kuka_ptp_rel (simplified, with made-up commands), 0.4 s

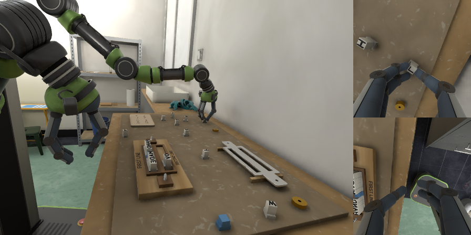R joints 22 -7 136 32 -100 141, 405 -289 899, 0 0 -100, -86 -51 -1, 21, tips 0 -20 145, 12 18 147, -12 19 147. L joints 3 44 53 -14 -62 -156, 769 274 842, -4 -1 -100, 92 40 -4, 7, tips 0 12 145, 12 -14 147, -12 -10 146. Torso joints 569. Base. Camera 596 -625 1080, 2 96 -27, 100 0 7

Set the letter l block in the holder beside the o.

R: GRIP(21.2)
L: PTP_REL {A1 -1.60, A2 0.07, A3 7.29, A4 -3.41, A5 -9.13, A6 5.20}
L: GRIP(0.0)
